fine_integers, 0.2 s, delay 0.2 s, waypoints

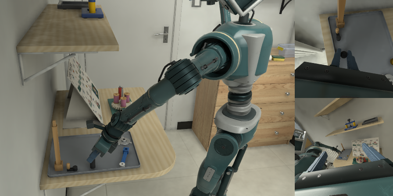R 355 -270 572, 27 96 -7, 95 -28 -12, 110. L 335 593 56, 51 22 -83, 38 -92 -1, 20. Base. Camera -305 1224 729, 49 -76 -43, -83 -56 4
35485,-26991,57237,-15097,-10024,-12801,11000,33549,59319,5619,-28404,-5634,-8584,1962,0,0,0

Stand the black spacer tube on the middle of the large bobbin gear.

35445,-27024,57207,-15090,-10021,-12804,11000,36034,54206,9686,-28842,-4413,-8735,0,-70,14,5
